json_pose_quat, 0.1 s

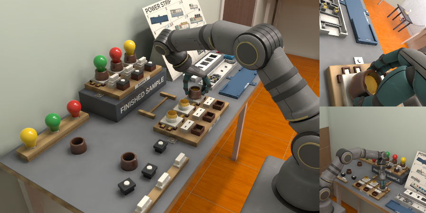R 462 -190 52, 1 -1 -100, -78 -62 0, 41, tips 13 12 104, 20 65 106, 5 65 105. Base. Camera 92 645 578, 44 -71 -54, -85 -52 0
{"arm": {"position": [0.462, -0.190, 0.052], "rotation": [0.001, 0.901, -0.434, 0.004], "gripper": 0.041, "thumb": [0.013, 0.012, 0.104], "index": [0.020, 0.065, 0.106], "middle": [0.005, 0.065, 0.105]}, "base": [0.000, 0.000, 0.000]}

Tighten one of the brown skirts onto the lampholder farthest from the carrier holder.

{"arm": {"position": [0.462, -0.190, 0.051], "rotation": [-0.001, 0.855, -0.519, 0.001], "gripper": 0.040, "thumb": [0.013, 0.011, 0.104], "index": [0.020, 0.066, 0.106], "middle": [0.005, 0.066, 0.105]}}
